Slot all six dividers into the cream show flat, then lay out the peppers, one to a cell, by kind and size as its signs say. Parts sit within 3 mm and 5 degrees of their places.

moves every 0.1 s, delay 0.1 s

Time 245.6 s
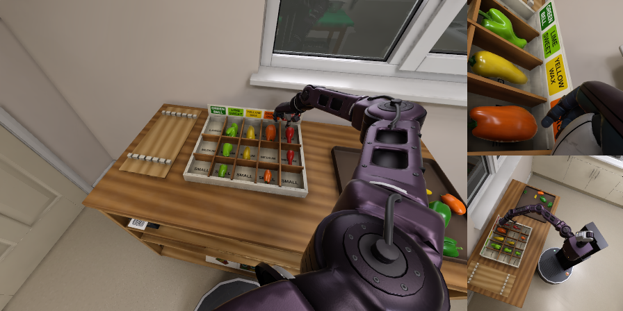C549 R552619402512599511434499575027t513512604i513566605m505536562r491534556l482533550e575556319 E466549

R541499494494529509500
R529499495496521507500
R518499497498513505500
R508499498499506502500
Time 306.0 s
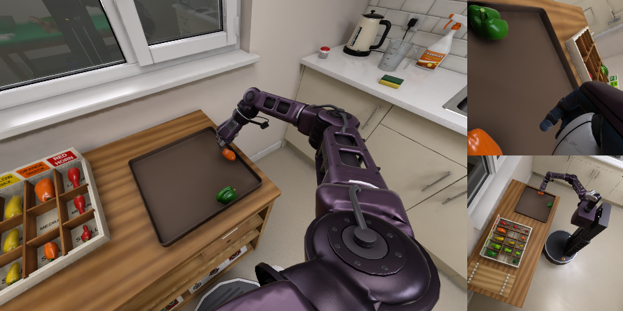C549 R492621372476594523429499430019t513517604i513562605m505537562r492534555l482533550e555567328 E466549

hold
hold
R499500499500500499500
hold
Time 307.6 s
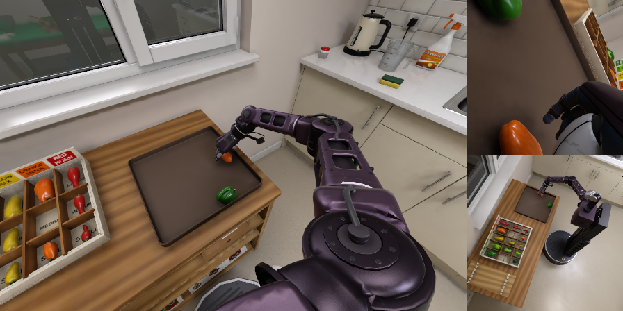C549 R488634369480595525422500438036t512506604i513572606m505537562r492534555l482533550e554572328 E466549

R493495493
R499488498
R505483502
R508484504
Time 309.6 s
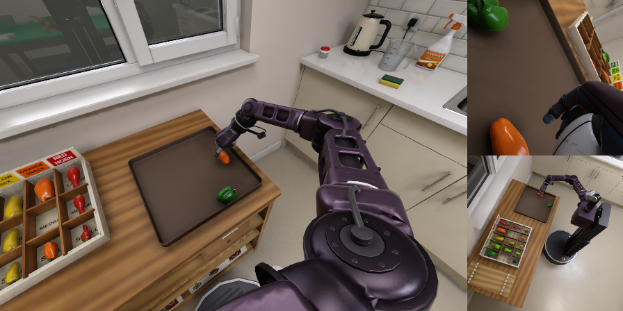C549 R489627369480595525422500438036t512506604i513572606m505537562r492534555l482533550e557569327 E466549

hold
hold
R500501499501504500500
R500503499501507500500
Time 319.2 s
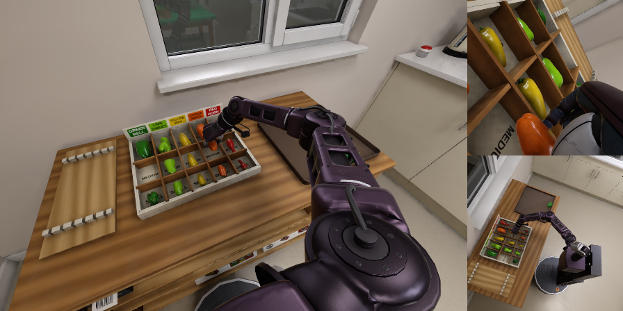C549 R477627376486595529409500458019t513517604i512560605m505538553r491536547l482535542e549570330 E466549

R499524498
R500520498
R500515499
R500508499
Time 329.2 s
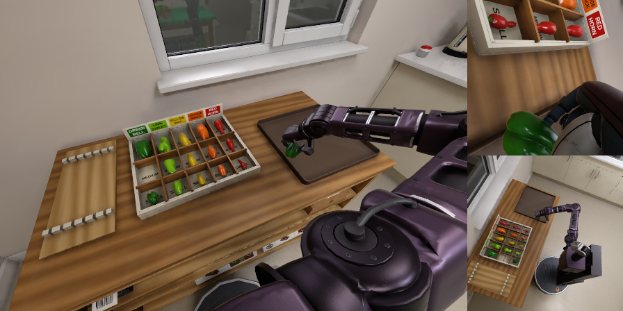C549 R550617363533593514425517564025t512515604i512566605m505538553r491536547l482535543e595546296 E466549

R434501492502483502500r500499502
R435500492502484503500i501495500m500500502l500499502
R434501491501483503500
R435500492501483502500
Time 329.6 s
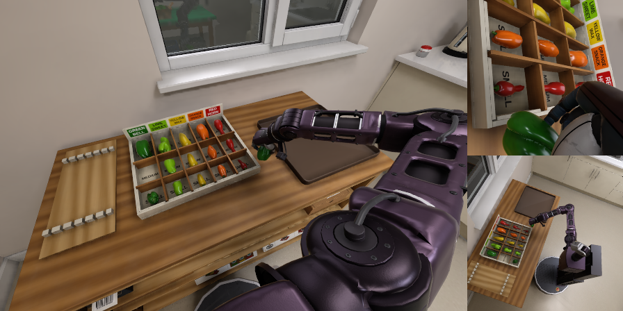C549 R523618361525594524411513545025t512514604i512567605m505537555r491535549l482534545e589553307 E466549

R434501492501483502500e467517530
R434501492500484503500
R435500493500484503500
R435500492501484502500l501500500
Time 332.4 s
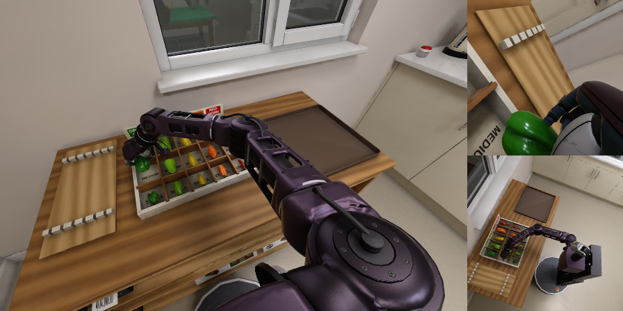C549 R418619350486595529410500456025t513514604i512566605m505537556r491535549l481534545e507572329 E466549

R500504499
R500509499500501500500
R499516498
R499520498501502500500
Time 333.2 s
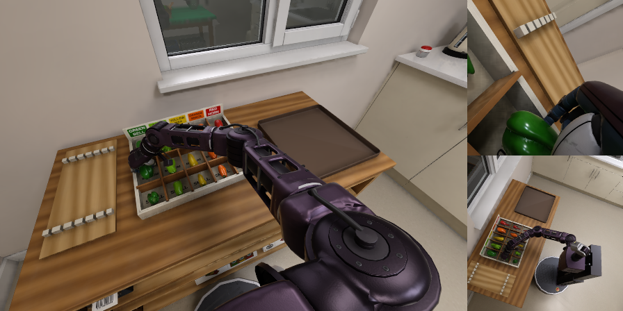C549 R418632350487595529409500459025t513514604i512566605m505537556r491535549l481534545e505578326 E466549

R500506498
hold
hold
hold
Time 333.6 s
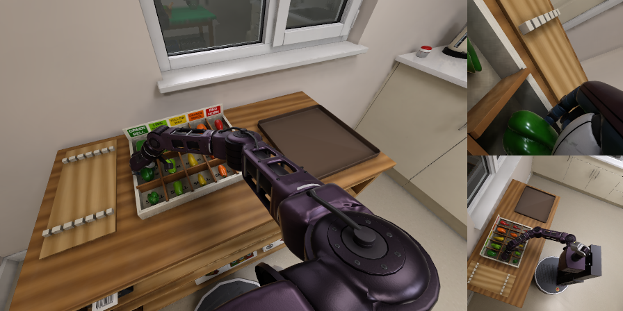C549 R418634350487595530409500459025t512514604i512566605m505537556r491535549l481534545e505580326 E466549

Rt501503500i500497500
R500499499t500499500i500499500
Rt500498500i500502500
R499498499t500496500i500504500
R499496499t500493500i500506500m500500502r500500502l500500501
R499493499m500499504r500500503
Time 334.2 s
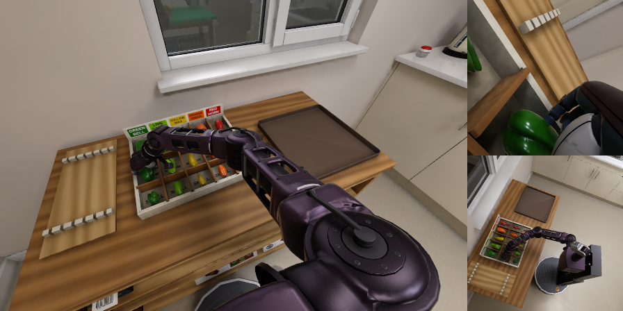C549 R418634350487595530409500459029t512512604i512570605m505537556r491535549l481534545e505579326 E466549

R500487499t501496500i501502500m500500504r500500503l500500501
R500478497m500499504r500500503l500500501e505486507
R502465493m500500503l500500501
R505455485i500499500r500500502l500500501
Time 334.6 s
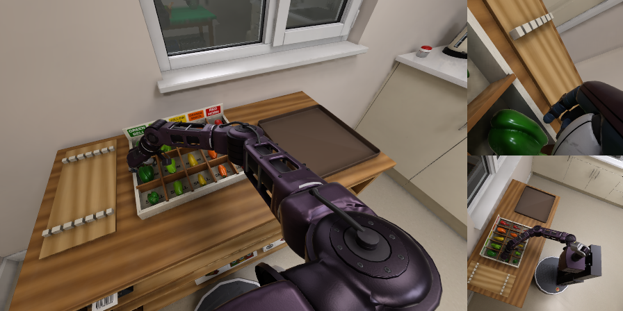C549 R418627349487595530409500459035t512507604i513573605m505537561r492535553l481534546e506576327 E466549

R512454471l500500501
R518459456l501500501
R522466447r500499501l501500501
R523470444l500500501
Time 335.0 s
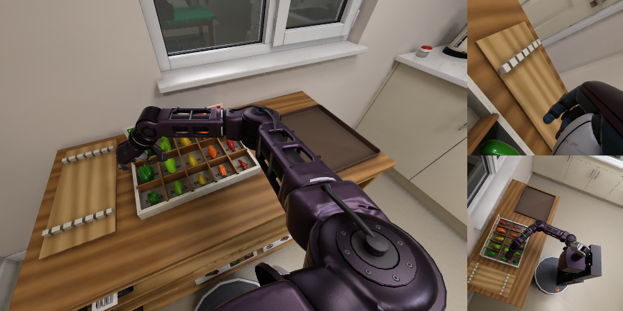C549 R423609336487594530409500459035t513506604i513572605m505537562r492535554l482534548e514568332 E466549

R523473445l500500501
R521475448e509487503
R516480459e504488502
R510487472
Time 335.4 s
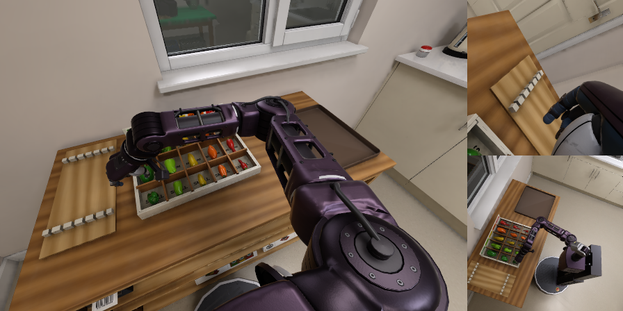C549 R432598315486594530409500459035t513506604i513572605m505537562r492534555l482534549e521563334 E466549

R505494486
R501498494
hold
hold
hold
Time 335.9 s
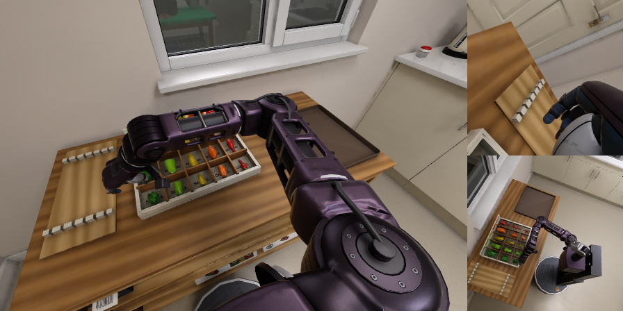C549 R434596311487595530409500459035t513506604i513572605m505537562r492534555l482534549e521561334 E466549

hold
R499500498
hold
hold
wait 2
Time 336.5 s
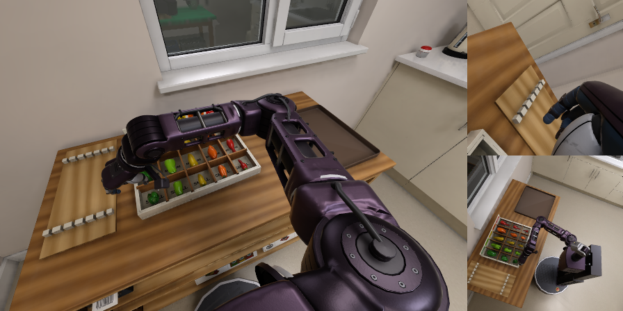C549 R434596310487595530409500459035t513506604i513572605m505537562r492534555l482534549e521561334 E466549

hold
hold
hold
hold
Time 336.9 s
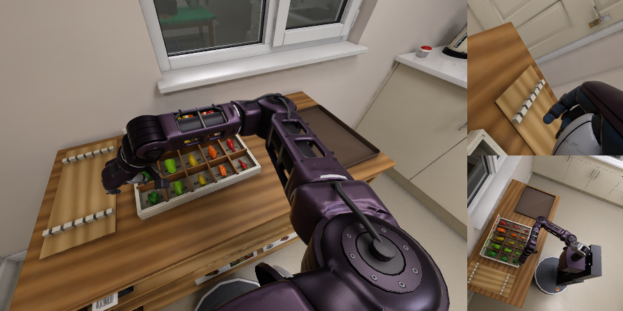C549 R434596310487595530409500459035t513506604i513572605m505537562r492534555l482534549e521561334 E466549

hold
hold
hold
hold
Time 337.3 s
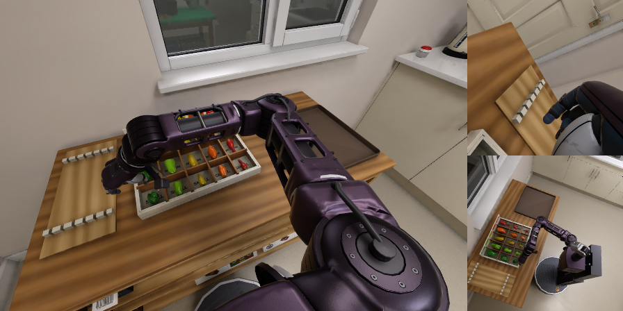C549 R434596310487595530409500459035t513506604i513572605m505537562r492534555l482534549e521561334 E466549

done
